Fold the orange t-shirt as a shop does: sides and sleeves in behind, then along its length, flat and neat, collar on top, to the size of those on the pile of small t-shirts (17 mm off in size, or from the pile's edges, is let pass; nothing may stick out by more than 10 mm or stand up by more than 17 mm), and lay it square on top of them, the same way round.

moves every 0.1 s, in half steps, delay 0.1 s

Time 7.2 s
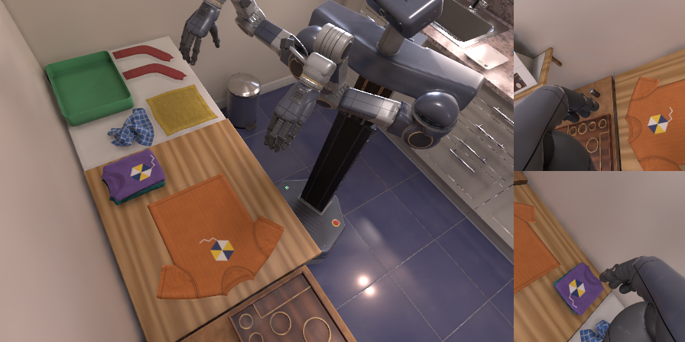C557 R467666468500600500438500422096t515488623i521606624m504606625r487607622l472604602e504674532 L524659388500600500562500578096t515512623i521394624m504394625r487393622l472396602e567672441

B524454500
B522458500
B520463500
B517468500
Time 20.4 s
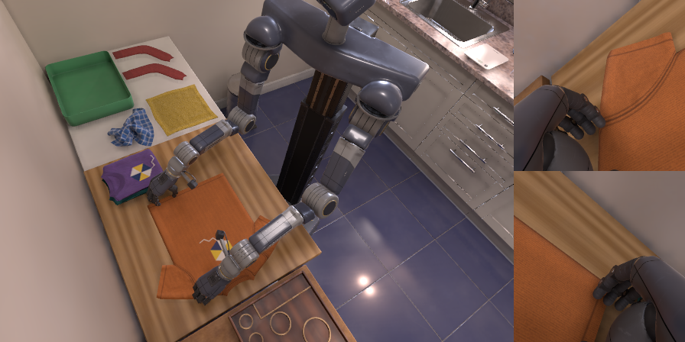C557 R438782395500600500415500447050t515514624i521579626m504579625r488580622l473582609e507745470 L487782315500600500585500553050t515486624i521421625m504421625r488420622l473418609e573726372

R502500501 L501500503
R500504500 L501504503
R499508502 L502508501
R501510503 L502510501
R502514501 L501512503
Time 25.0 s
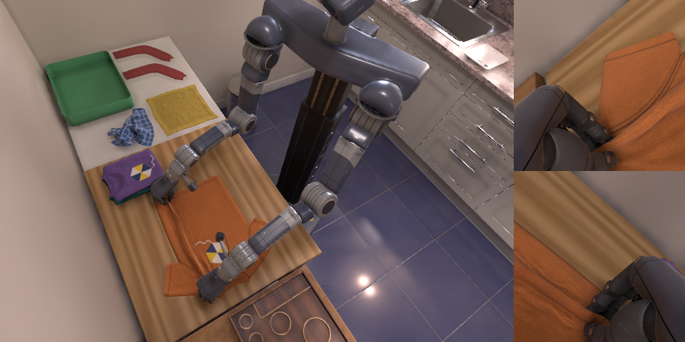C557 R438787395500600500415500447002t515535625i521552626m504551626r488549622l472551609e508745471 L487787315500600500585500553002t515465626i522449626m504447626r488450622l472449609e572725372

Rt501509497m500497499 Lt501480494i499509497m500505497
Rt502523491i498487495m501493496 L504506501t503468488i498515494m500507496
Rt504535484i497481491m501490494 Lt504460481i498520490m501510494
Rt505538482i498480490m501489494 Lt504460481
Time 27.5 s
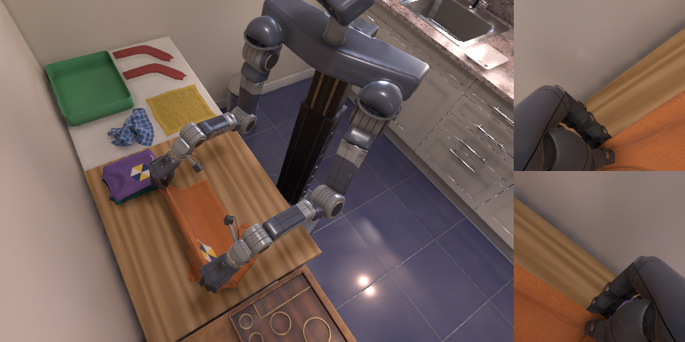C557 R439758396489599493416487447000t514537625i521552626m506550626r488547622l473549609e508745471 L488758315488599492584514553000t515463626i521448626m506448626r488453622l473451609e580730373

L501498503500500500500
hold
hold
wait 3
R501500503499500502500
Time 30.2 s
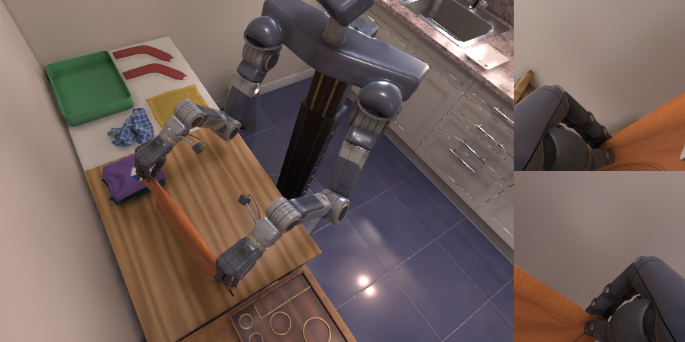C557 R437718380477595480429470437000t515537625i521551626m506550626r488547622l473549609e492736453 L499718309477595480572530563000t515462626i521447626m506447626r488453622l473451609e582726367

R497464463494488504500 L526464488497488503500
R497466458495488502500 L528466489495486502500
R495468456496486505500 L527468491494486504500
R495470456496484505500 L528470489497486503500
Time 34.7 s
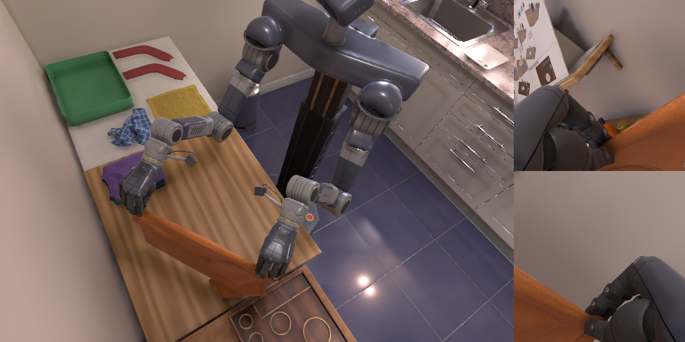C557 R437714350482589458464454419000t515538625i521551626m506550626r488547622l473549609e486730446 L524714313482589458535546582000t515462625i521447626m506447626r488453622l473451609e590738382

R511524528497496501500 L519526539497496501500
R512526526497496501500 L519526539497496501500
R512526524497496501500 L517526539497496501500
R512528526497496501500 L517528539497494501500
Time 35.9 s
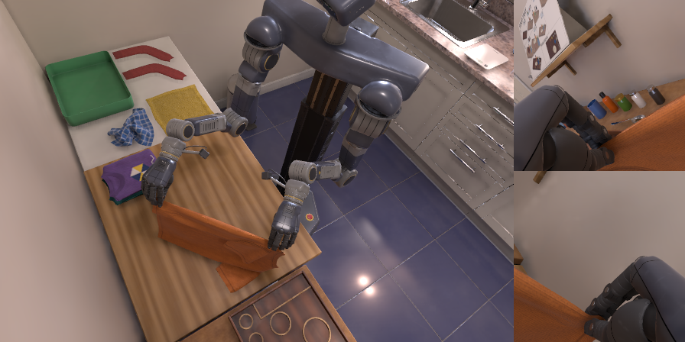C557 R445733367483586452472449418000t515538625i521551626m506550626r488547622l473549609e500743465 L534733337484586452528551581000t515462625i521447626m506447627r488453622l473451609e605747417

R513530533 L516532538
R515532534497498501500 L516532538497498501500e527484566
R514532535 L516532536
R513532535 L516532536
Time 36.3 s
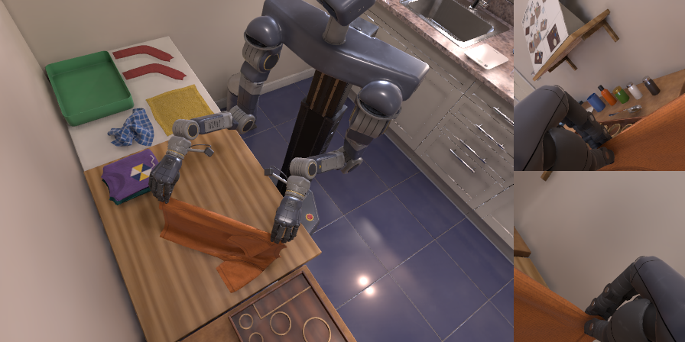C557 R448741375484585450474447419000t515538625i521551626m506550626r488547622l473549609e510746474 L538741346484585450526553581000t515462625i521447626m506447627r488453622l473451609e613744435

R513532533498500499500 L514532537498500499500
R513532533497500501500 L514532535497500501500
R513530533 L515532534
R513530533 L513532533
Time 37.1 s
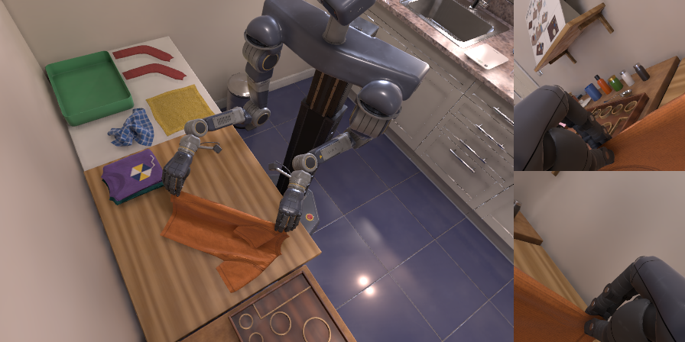C557 R454755390483583448474445421000t515538625i521551626m506550626r488547622l473549609e525747485 L544755360483584448526555579000t515462625i521447626m506447627r488453622l473451609e624733454

R512528530497500501500 L512528530498500499500
R511526528 L513526528
R511524528 L511526528497500501500
R509524527497500501500 L510524525
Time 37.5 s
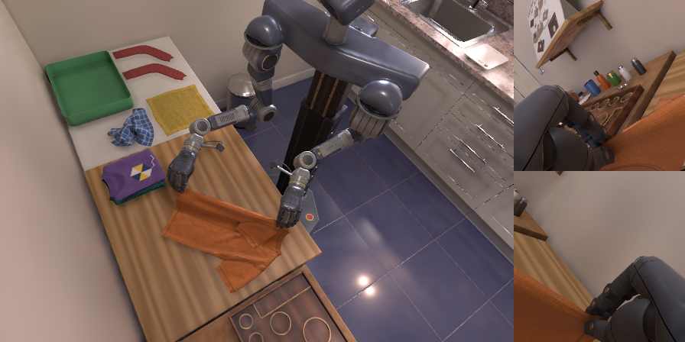C557 R456761396483583446475444421000t515538625i521551626m506550626r488547622l473549609e531746489 L546761367483583446526556579000t515462625i521447626m506447627r488453622l473451609e629729457

R510524525 L510524525
R510522523 L510522523498500499500
R509522522 L509522522497500501500
R507520522497500501500 L509520521
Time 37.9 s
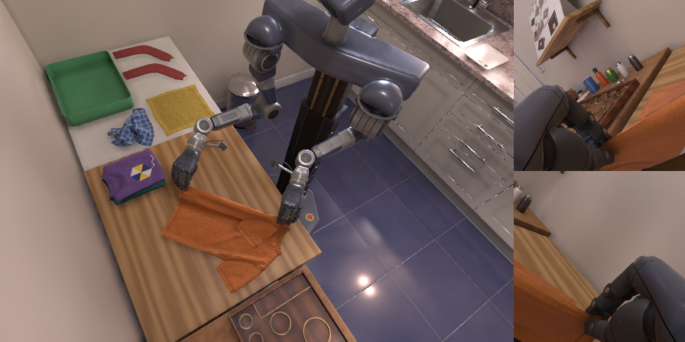C557 R458767401482582445475443422000t515538625i521551626m506550626r488547622l473549609e536745491 L548767372482582445525558578000t515462625i521447626m506447627r488453622l473451609e633727456

R507518520 L507518520
R506516517 L506516517498500499500
R504514517 L504514517
R505508510 L505508510
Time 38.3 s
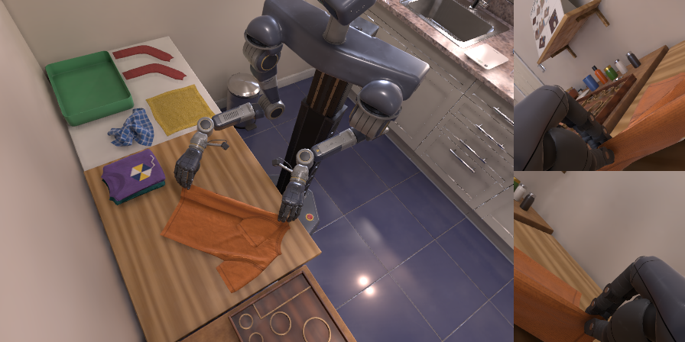C557 R459771405482581444475442423000t515538625i521551626m506550626r488547622l473549609e539744492 L549771376482581444525559577000t515462625i521447626m506447627r488453622l473451609e636726456

Le499496504
hold
L500500500
hold
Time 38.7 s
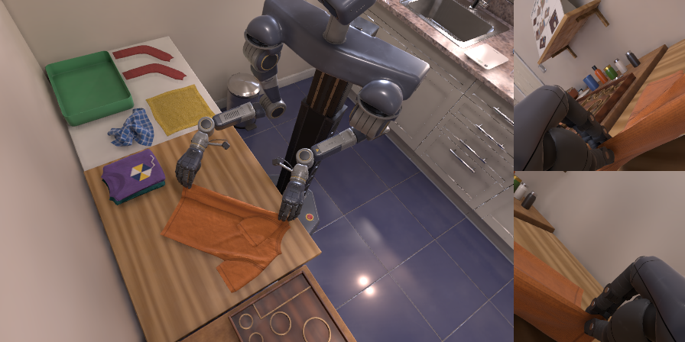C557 R459772406482581445475442423000t515538625i521551626m506550626r488547622l473549609e539743492 L549771377482581444525559577000t515462625i521447626m506447627r488453622l473451609e635726456

hold
R500498500 L502500501499500502500
R501500498
R501500498
hold
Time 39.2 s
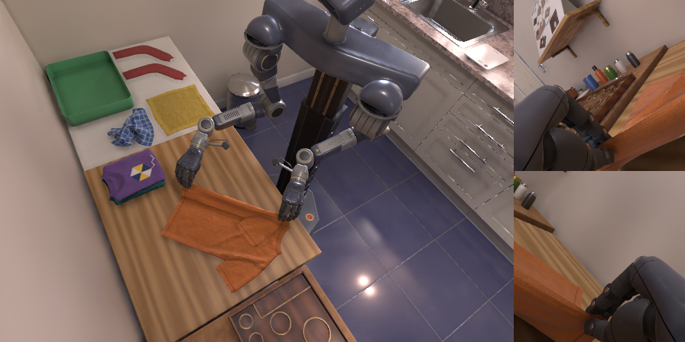C557 R459772406482581445475442423000t515538625i521551626m506550626r488547622l473549609e539743492 L550772377482581444525559577000t515462625i521447626m506447627r488453622l473451609e636726456

hold
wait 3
R502504505498500499500 L502504505
R503508510 L503508510
R503512514 L503512514
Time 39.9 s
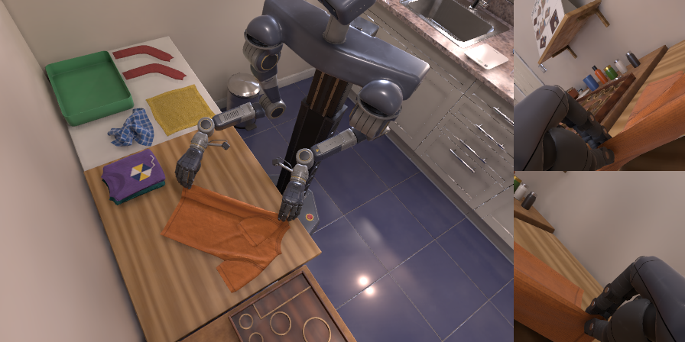C557 R460772406482581444475441423000t515538625i521551626m506550626r488547622l473549609e540743492 L550772378482581444525559577000t515462625i521447626m506447627r488453622l473451609e636726456

R504514517499500502500 L505514515
R506514517 L506514517
R506514517 L506516519498500499500
R506516519498500499500 L506516519
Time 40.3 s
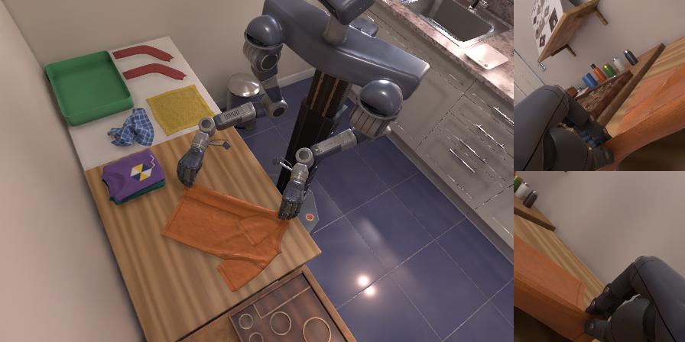C557 R460775409482581444475441423000t515538625i521551626m506550626r488547622l473549609e541743493 L550775380482581444525559577000t515462625i521447626m506447627r488453622l473451609e637725455

R505516521 L506516519497500501500
R507516522e513498494 L507516522
R507516522499500502500 L507516522
R507514522 L507514522
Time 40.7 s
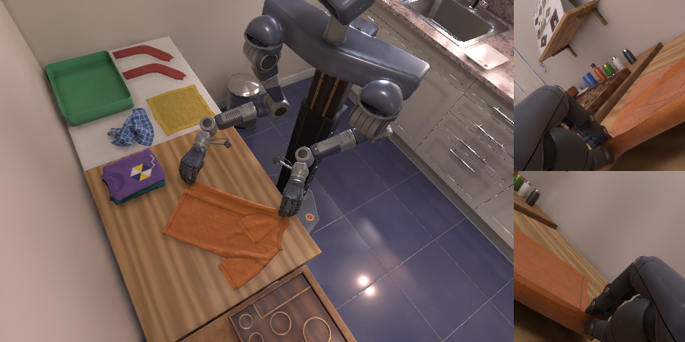C557 R462779414482580443475440424000t515538625i521551626m506550626r488547622l473549609e544742492 L552779385481580442525560576000t515462625i521447626m506447627r488453622l473451609e639726454

R507512522497500501500 L507514520
R506512519 L506512519497500501500e501498503
R504512517 L506510519
R505508515 L505510515
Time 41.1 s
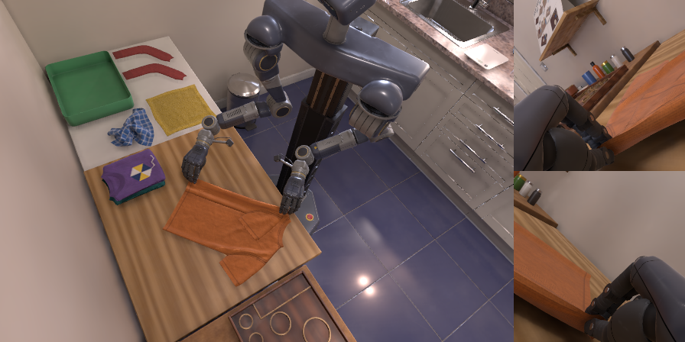C557 R463782418481579442476439425000t515538625i521551626m506550626r488547622l473549609e546741492 L553782389481579442525561575000t515462625i521447626m506447627r488453622l473451609e639725454

R504506512 L504508512
R502504507
hold
hold
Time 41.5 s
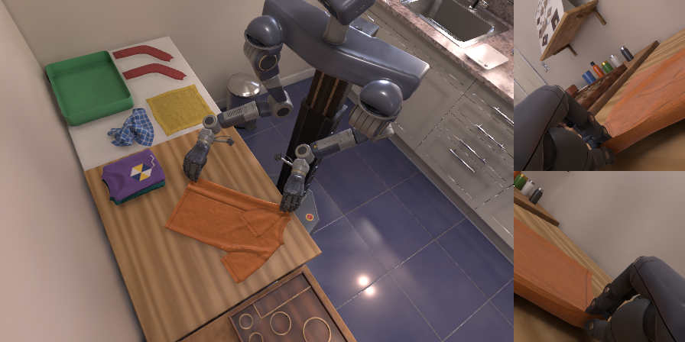C557 R463783421481579442476439425000t515538625i521551626m506550626r488547622l473549609e547741492 L553783392481579442524561575000t515462625i521447626m506447627r488453622l473451609e640725454

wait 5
Rt504531485i498482492m499491495r500502500l499502500 Lt504467485i498519492m499510495r500498500l499498500
Rt502514494i499496498m499503498r500507500l498508501 Lt502485493i500502498m498499497r500493500l498490501
Rt500493499i500513500m498515499r500517500l499520501 Lt500507499i500489500m499489500r499483500l498482501
Rt500484500i500519500m499519499r500518500l500521500 Lt500515499i499483499m500485499r500482500l500481500
Rt500481500i500518499m500517500r500513500l501516499 Lt500519500i499483499m500484500l501488499
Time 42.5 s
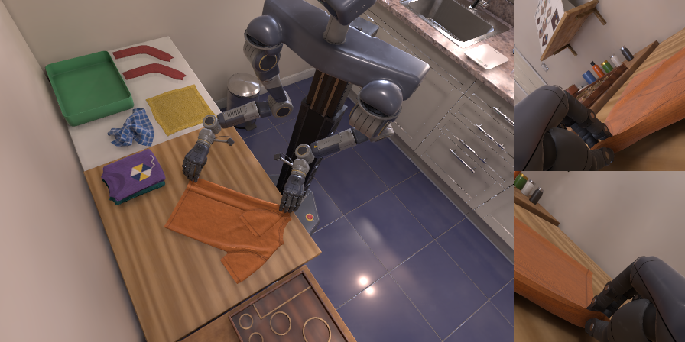C557 R463783421481579442476439425005t515538624i521557626m504558625r488558622l471562611e547741492 L553783392481579442524561575006t515462624i522442626m504441626r487443622l471439610e640725454

Rt500488500i500511499m500509500r500509500l501506499 Lt500513500i499489499m500491499r501491500l501493499
Rt500497500i500503499m500503500r500506500l501502499 Lt500504500i499497500r500494500l501495499
hold
Ri500499500m500499500 Li500501500
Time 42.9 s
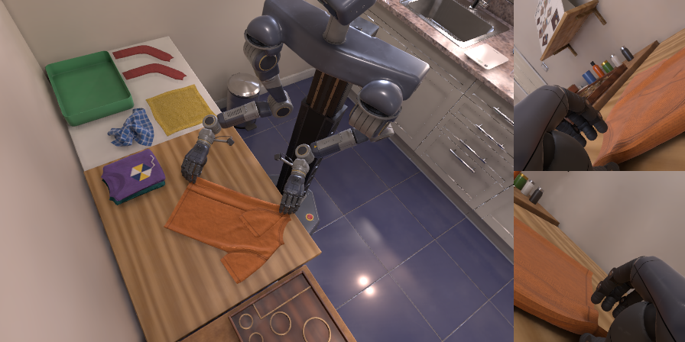C557 R463783421481579442476439425034t515522624i521571625m504571625r488570622l472572609e547741492 L553783392481579442524561575034t515478624i521429625m504429625r488430622l472428609e640725454

Lt500499500
R502498501
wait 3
R500498500 L500498500
hold
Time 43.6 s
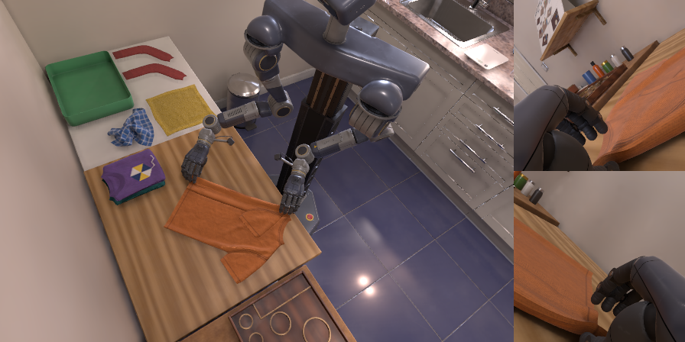C557 R463783421481579442476439425032t515523625i521570625m504570625r488571622l473573609e547741492 L553783392481579442524561575032t515477624i521430625m504429625r487429622l472427609e640725454

hold
hold
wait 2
R503490508t500496500i500504500m500504500r500504500l500504500 L504490506t500504500i500496500m500497500r500496500l500496500
R505480515503500499500 L507480515503500499500
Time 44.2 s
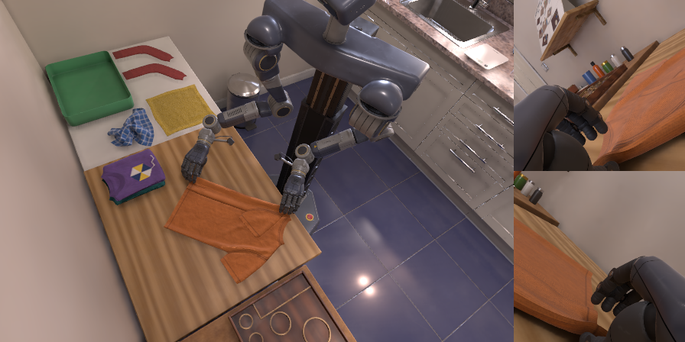C557 R464782421481579442476439425033t515523625i521571625m504571625r488572622l473573609e548741493 L554782392481579442524561575033t515477624i521429625m504429625r487428622l472426609e640725454

R507474520505500498500 L507472520505500498500
R507472520505500498500 L508470518507500498500
R503468514507500498500 L504468512507500498500
R502464505510500497500 L502464507510500497500
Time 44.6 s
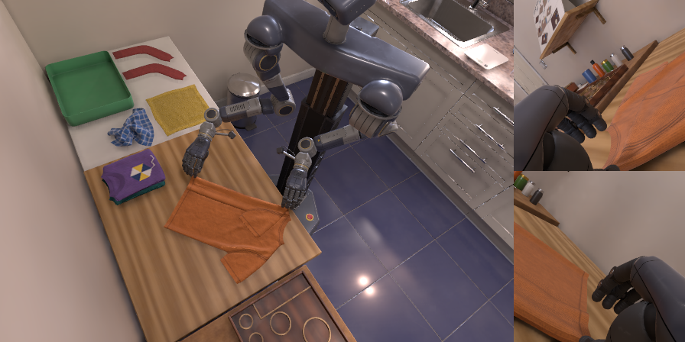C557 R465776425482582446475443422040t515519624i521574625m504574625r488575622l473576609e550739494 L555776396482582446525557578040t515481624i521426625m504426625r487425622l472423609e643720457

R500460500512500496500 L498460499512500496500e501470530
R498456493515498495500 L496456494515502495500
R496452488517498496500 L492450488517504494500
R496450483519500494500 L489448485520506493500e488484525
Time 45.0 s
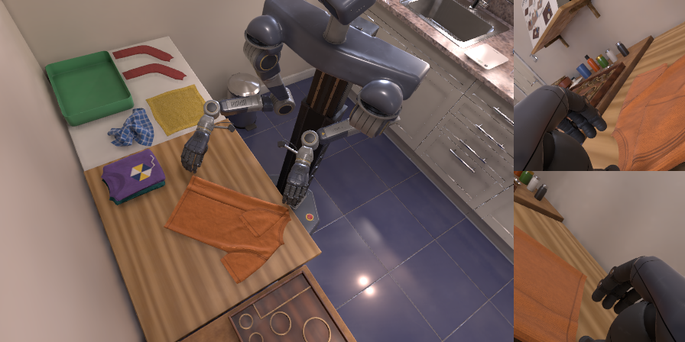C557 R465768425485587453474451417040t515519624i521574625m504574625r488575622l473576609e549740495 L554768396485588454528548583040t515481624i521426625m504426625r487425622l472423609e643715462

R494448481522500493500 L486448482522506493500e482502513
R494448476522500491500 L484450479522506493500e475518503
R492452476522500493500 L483454478521508491500e466536494
R492458476520500493500 L483458478521508491500e452546491
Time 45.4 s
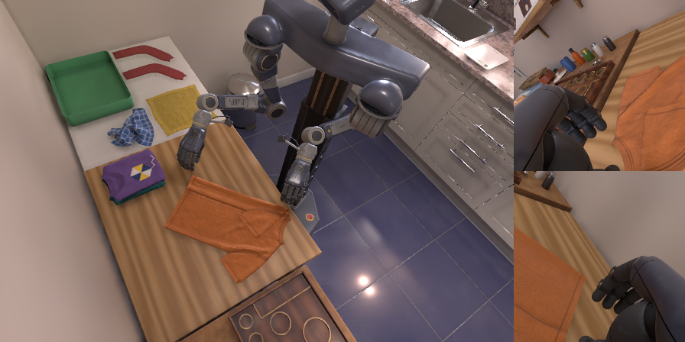C557 R463756420490595470472469409040t515519624i521574625m504574625r488575622l473576609e536745490 L551755392489595472535530589040t515481624i521426625m504426625r487425622l472423609e636717465

R493462474520500493500 L481462478518508492500e436552489
R492464471517500494500 L479466477515506493500
R490466469517502496500 L478470474515506493500
R491470467517500496500 L476472472515506493500e415574431
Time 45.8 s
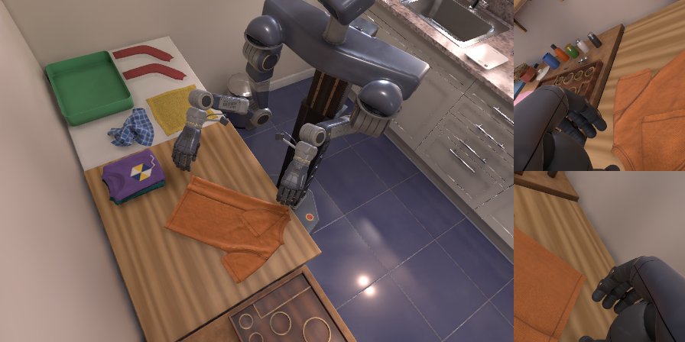C557 R461748415495599484470484406040t515519624i521574625m504574625r488575622l473576609e520747481 L546748387493599485541516590040t515481624i521426625m504426625r487425622l472423609e620730460

R491474467514500497500 L475474469513506494500e419572409
R492476465512500496500 L477478470512506496500e427560400
R494480470510500497500 L481482476510504495500e444544404
R494486476507500498500 L487488482508502497500e457524432
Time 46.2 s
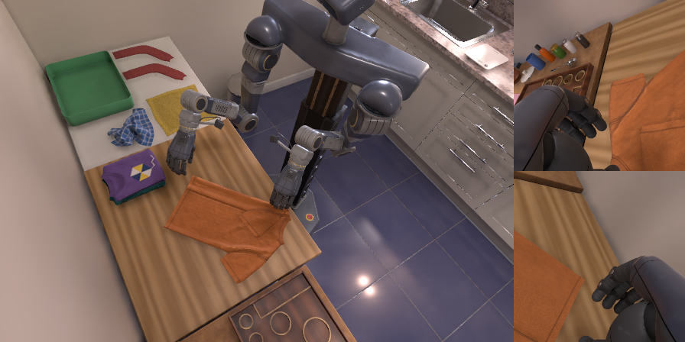C557 R459743408498600493469493405040t515519624i521574625m504574625r488575622l473576609e510746474 L541743381496600494545507589040t515481624i521426625m504426625r487425622l472423609e606741445

R496488481505500498500 L490492486506502496500e455508472
R496488481505500498500 L489490485506502496500e436494512
R495488479507500498500 L486488480507502498500e424482531
R495492485 L490492486e447486521
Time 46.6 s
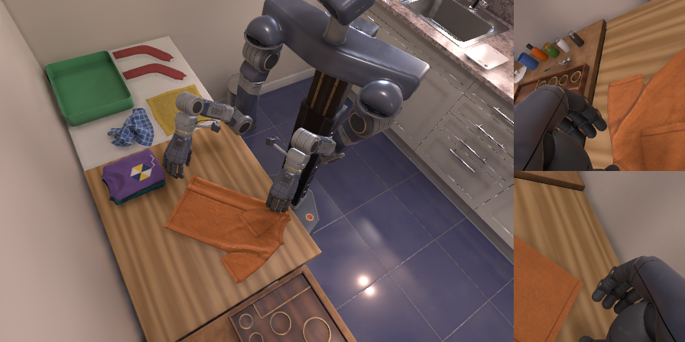C557 R458740403500600499469499405040t515519624i521574625m504574625r488575622l473576609e502743466 L537741377500600500547500588040t515481624i521426625m504426625r487425622l472423609e590742439

Le483496506
L503498499
hold
hold
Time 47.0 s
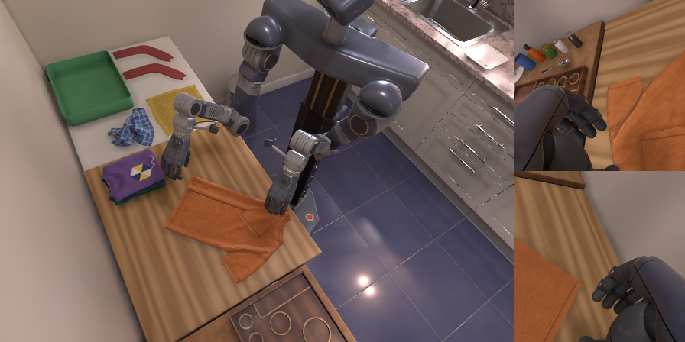C557 R457740402500600500469500405040t515519624i521574625m504574625r488575622l473576609e501743465 L537740376500600500547500588040t515481624i521426625m504426625r487425622l472423609e588742440

hold
L502504501
L504510501501500496500
L506518502500502494500
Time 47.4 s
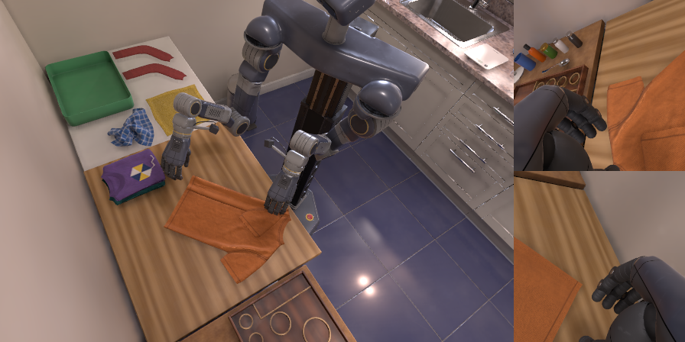C557 R457740402500600500469500405040t515519624i521574625m504574625r488575622l473576609e501743465 L537741376501600501547499588040t515481624i521426625m504426625r487425622l472423609e589742440

L508528501501502492500
L511538498502502490500
L513546494501502485500e530506488
L517552489500500483500e531506486
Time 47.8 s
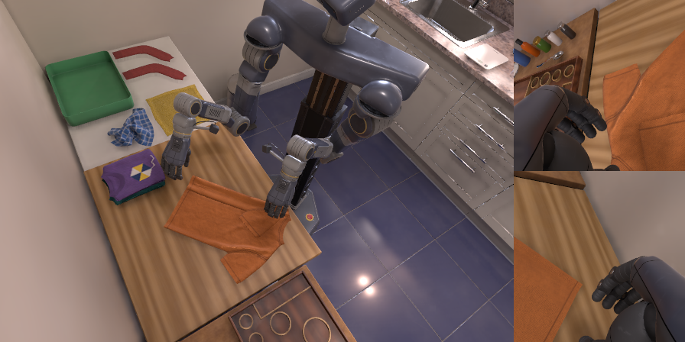C557 R457740402500600500469500405040t515519624i521574625m504574625r488575622l473576609e501743465 L539750376510600501548494587040t515481624i521426625m504426625r487425622l472423609e595744437

R502500501 L521556484500500483500e535510475
L521556478497500484500e536510467
L521552467495500485500e535510460
L518548458494498487500e530508449
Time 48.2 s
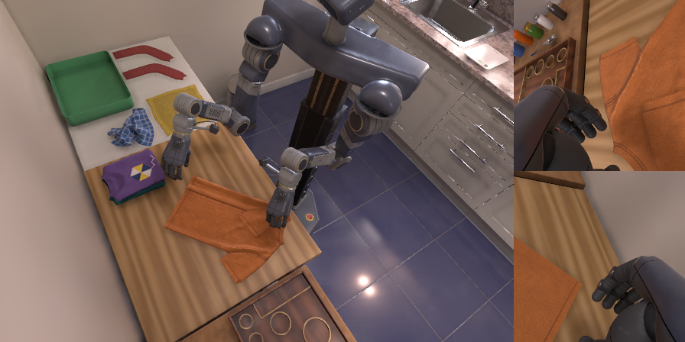C557 R457740402500600500469500405040t515519624i521574625m504574625r488575622l473576609e501743465 L544762370522597500547490588040t515481624i521426625m504426625r487425622l472423609e603746430

L515542450493496489500e524506443
L509532442495494492500
L499522435493494495500
L489512432491492501500e495500438
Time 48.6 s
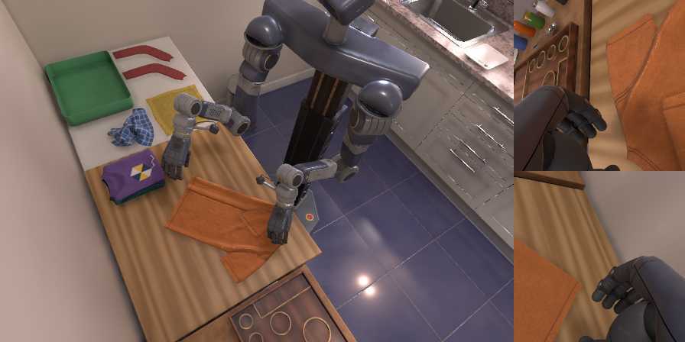C557 R457740402500600500469500405040t515519624i521574625m504574625r488575622l473576609e501743465 L545770357529596496543491590040t515481624i521426625m504426625r487425622l472423609e607747415

L478502434492492505500e482498446
L465494440495492509500e473496447
L458486441495492513500e466494449
L448482450496494516500e461492455
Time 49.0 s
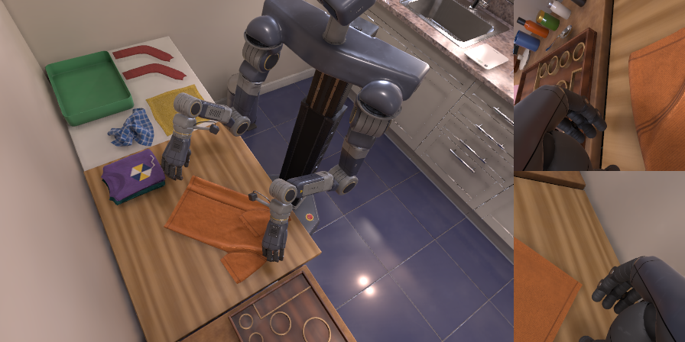C557 R457740402500600500469500405040t515519624i521574625m504574625r488575622l473576609e501743466 L537769342523597494537497593040t515481624i521426625m504426625r487425622l472423609e601746404

L445478460500494517500e457490462
L443476470502494518500e456488470
L443476481502494518500e457488477
L445478488503496516500e460490483
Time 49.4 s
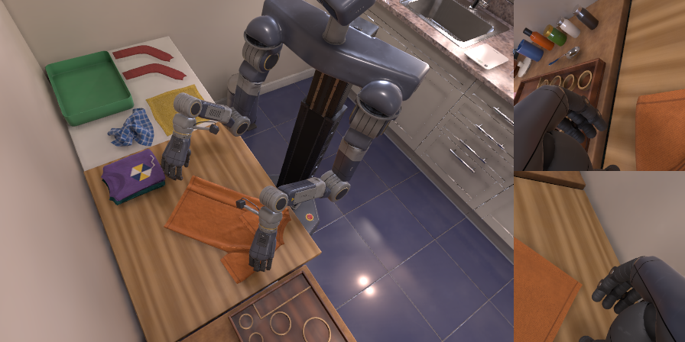C557 R457740402500600500469500405040t515519624i521574625m504574625r488575622l473576609e501743466 L524764335511599496533500595040t515481624i521426625m504426625r487425622l472423609e591744397

L451480494505498515500e462490488
L460482498506498513500e469492492
L470486499503498510500e478494496
L482492502502498507500e486496497
